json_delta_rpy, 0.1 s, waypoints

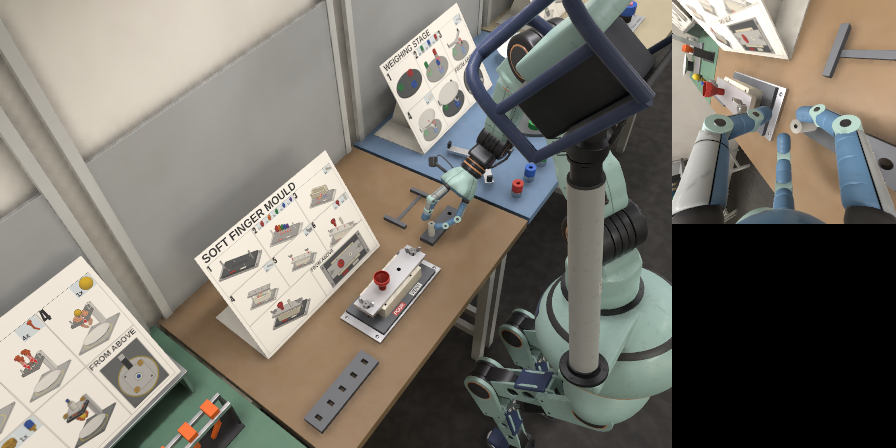R 353 25 76, 27 74 -61, -20 -58 -79, 33, tips 0 -24 147, 21 12 146, -21 12 147. Base. Camera -185 866 1146, 50 -47 -73, -77 -63 -12

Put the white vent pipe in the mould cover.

{"arm": {"position": {"x": 0.1, "y": 0.2, "z": -19.6}, "thumb": {"thumb_x": 0.0, "thumb_y": -0.5, "thumb_z": 0.2}, "index": {"index_x": 0.4, "index_y": 0.4, "index_z": 0.3}, "middle": {"middle_x": -0.3, "middle_y": 0.1, "middle_z": 0.1}}, "base": {"forward": 0.0, "left": 0.6, "turn_left": 0.0}}
